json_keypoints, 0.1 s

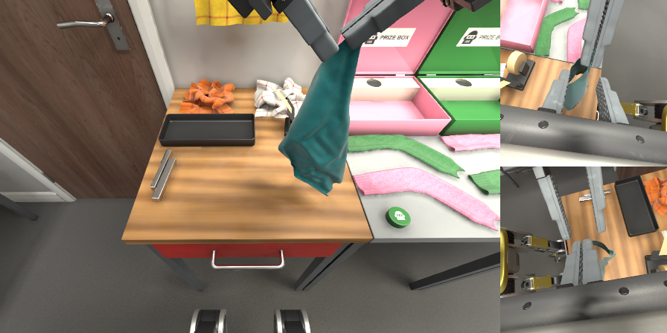R 385 -118 1147, 0 70 -71, 100 0 0, 2. L 388 -81 1140, 0 -71 -71, -100 0 0, 36. Base. Head 0 52. Camera 115 0 1249, 62 0 -79, 0 -100 0
{"right": {"points": [384.9, -202.5, 1231.7, 374.0, -118.0, 1146.5, 395.7, -118.0, 1146.5]}, "left": {"points": [387.9, 4.1, 1224.5, 359.8, -80.8, 1139.7, 416.1, -81.0, 1139.9]}, "base": [0.0, 0.0, 0.000], "head": [0.000, 0.908]}

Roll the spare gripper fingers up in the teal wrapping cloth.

{"right": {"points": [385.2, -202.6, 1231.7, 375.2, -118.1, 1146.5, 395.2, -118.0, 1146.5]}, "left": {"points": [387.8, -3.7, 1216.3, 359.8, -88.8, 1131.7, 416.1, -89.0, 1131.9]}}
